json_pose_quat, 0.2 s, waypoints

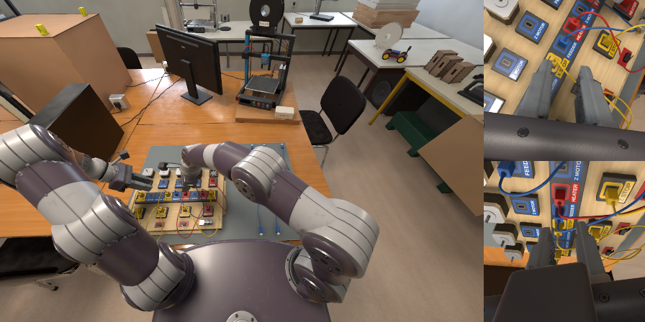R 376 221 153, 6 39 -92, -96 -22 -15, 26. L 375 362 171, 12 -60 -79, -94 -33 11, 28. Base. Camera 17 0 761, 62 -2 -79, -3 -100 0
{"right": {"position": [0.376, 0.221, 0.153], "rotation": [0.174, -0.775, 0.600, 0.097], "gripper": 0.026}, "left": {"position": [0.375, 0.362, 0.171], "rotation": [0.226, 0.781, -0.535, 0.230], "gripper": 0.028}, "base": [0.000, 0.000, 0.000]}

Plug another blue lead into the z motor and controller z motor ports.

{"right": {"position": [0.408, 0.179, 0.165], "rotation": [0.163, -0.812, 0.559, 0.034]}, "left": {"position": [0.367, 0.312, 0.189], "rotation": [0.239, 0.821, -0.466, 0.227]}}
